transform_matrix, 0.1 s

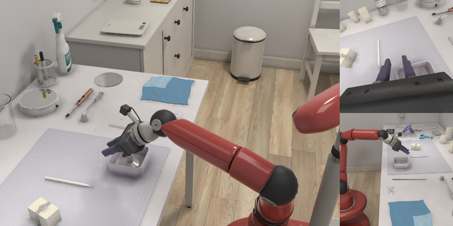R 581 101 98, 80 -2 -60, -3 -100 0, 30. Camera 147 997 909, 21 -79 -57, -97 -25 -1
matrix: 0.596 -0.029 0.803 0.581 -0.015 -1.000 -0.024 0.101 0.803 0.002 -0.596 0.098; gripper: 0.030

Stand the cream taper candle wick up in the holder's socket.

matrix: 0.591 -0.018 0.807 0.627 -0.009 -1.000 -0.016 0.137 0.807 0.002 -0.591 0.091
